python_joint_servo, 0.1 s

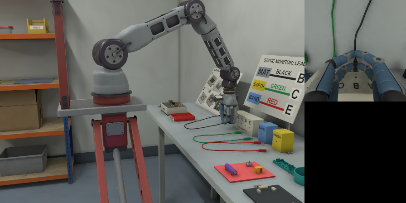R joints 80 60 87 0 33 -81, 289 -612 48, 0 1 -100, 100 1 0, 0, tips 18 -5 145, 18 4 145, -18 11 146, -18 -10 145. Torso joints 559. Base. Camera -1064 131 467, 95 -24 -20, -25 -97 -2
arm.servo_j([1.402, 1.053, 1.523, -0.001, 0.577, -1.407])
arm.gripper.move(0.000)
arm.move_thumb(0.018, -0.005, 0.145)
arm.move_index(0.018, 0.004, 0.145)
arm.move_middle(-0.018, 0.011, 0.146)
arm.move_ring(-0.018, -0.010, 0.145)
torso.move(0.559)
base.move(0.000, 0.000, 0.000)

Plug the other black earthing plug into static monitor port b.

arm.servo_j([1.400, 1.055, 1.527, -0.011, 0.534, -1.396])
arm.move_thumb(0.018, 0.033, 0.113)
arm.move_index(0.018, -0.044, 0.095)
arm.move_middle(-0.018, -0.043, 0.094)
arm.move_ring(-0.018, 0.043, 0.095)
